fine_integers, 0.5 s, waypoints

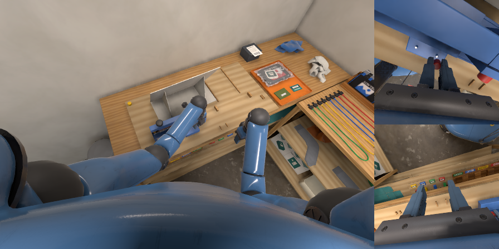R 425 -245 957, 0 0 -100, -41 91 0, 45. L 520 -10 889, 0 0 -100, 70 -71 0, 15. Base. Camera 93 6 1711, 46 4 -89, 9 -100 0
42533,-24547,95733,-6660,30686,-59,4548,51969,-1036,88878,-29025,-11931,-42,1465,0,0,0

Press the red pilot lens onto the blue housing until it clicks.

42582,-24562,95720,-6660,30688,-55,4498,52045,-831,86818,-29075,-11952,133,1,5,2,0
